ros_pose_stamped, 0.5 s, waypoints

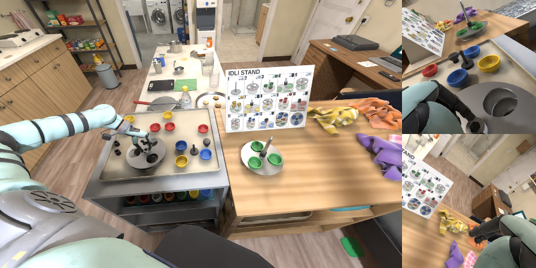R 393 -366 530, 0 0 -100, 100 0 0, 81, tips 13 -10 103, 18 89 104, 3 89 105. L 365 413 48, -26 -22 -94, -64 77 0, 8, tips 13 -24 104, 13 -54 105, 5 -37 61. Base. Head 22 45. Camera 99 31 577, 61 26 -74, 37 -93 -2
right_pose: {position: {x: 0.3928, y: -0.3658, z: 0.5295}, orientation: {x: -0.707, y: -0.707, z: 0.000, w: 0.000}}
right_gripper: {position: 0.0806}
right_thumb: {thumb_x: 0.0126, thumb_y: -0.0103, thumb_z: 0.1033}
right_index: {index_x: 0.0178, index_y: 0.0890, index_z: 0.1043}
right_middle: {middle_x: 0.0034, middle_y: 0.0895, middle_z: 0.1053}
left_pose: {position: {x: 0.3654, y: 0.4134, z: 0.0482}, orientation: {x: 0.334, y: -0.926, z: 0.060, w: 0.164}}
left_gripper: {position: 0.0085}
left_thumb: {thumb_x: 0.0132, thumb_y: -0.0245, thumb_z: 0.1041}
left_index: {index_x: 0.0130, index_y: -0.0543, index_z: 0.1052}
left_middle: {middle_x: 0.0051, middle_y: -0.0368, middle_z: 0.0609}
base: {forward: 0.0000, left: 0.0000, turn_left: 0.000}
head: {pan: 0.378, tilt: 0.782}

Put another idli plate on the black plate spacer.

right_pose: {position: {x: 0.3927, y: -0.3648, z: 0.5301}, orientation: {x: -0.707, y: -0.707, z: -0.001, w: 0.000}}
left_pose: {position: {x: 0.3823, y: 0.3612, z: 0.1082}, orientation: {x: 0.412, y: -0.894, z: 0.073, w: 0.160}}
left_gripper: {position: 0.0000}
left_thumb: {thumb_x: 0.0144, thumb_y: -0.0395, thumb_z: 0.0992}
left_index: {index_x: 0.0150, index_y: -0.0388, index_z: 0.1001}
left_middle: {middle_x: 0.0051, middle_y: -0.0369, middle_z: 0.0567}
base: {forward: 0.0001, left: 0.0000, turn_left: 0.000}
